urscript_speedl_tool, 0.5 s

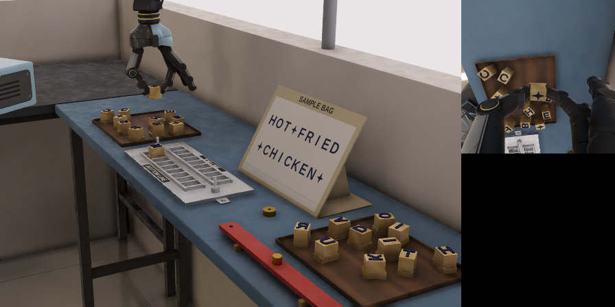R -210 436 1832, 4 100 2, 94 -4 33, 24, tips 0 -25 176, 30 101 174, 0 23 178, -30 101 174. Camera 535, 0 33 95, 100 0 0

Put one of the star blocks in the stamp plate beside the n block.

speedl(in_tool([-0.260, -0.066, -0.018, 0.00, 0.00, -0.12]), a=5)
rq_move(239)
set_thumb([0.000, 0.000, 0.000])
set_index([0.000, -0.005, 0.001])
set_middle([0.000, 0.000, 0.000])
set_ring([0.000, -0.005, 0.001])
